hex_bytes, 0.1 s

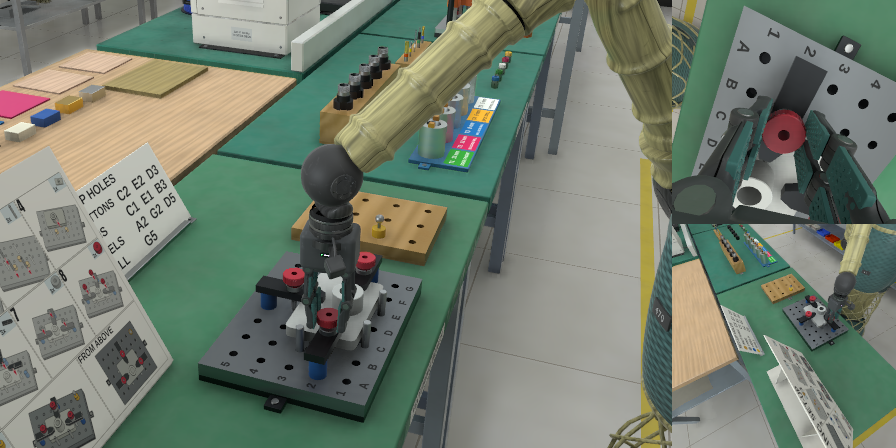R 11 696 986, 1 100 0, -98 1 20, 34. Base. Camera 815, 1 48 88, 100 -3 0

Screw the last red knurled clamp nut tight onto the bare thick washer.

8008008007EA7FB80AB9D800800800
